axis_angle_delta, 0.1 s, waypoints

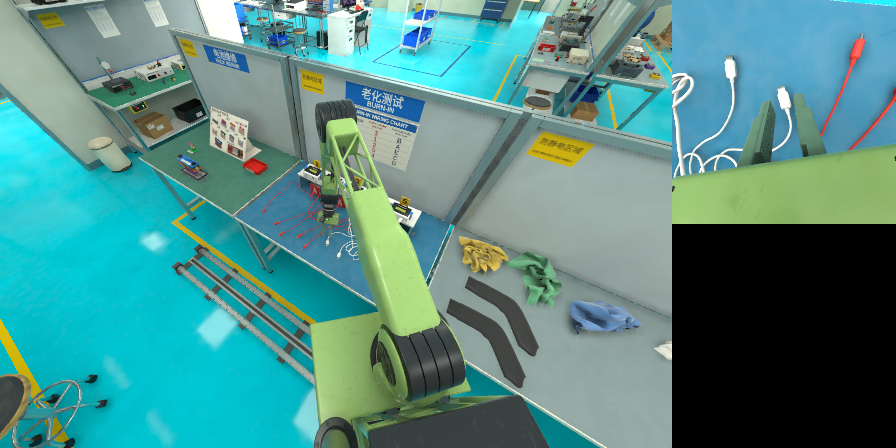R 729 109 53, -48 17 -86, 33 94 0, 26. Base. Head -10 52. Camera 15 182 1088, 61 -11 -79, -17 -99 0

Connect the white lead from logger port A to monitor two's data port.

position: 0.0 -0.1 -0.3; rotation: -0.55 -0.39 0.74 1.0
base: 0.0 0.0 0.0
head: -0.3 0.0
